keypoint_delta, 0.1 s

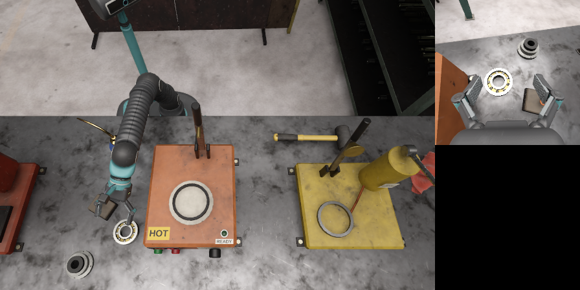R -351 880 136, -25 60 -76, -97 -10 23, 95. Camera 994, 0 91 42, 100 0 0

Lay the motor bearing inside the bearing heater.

R512523484506506506507526517
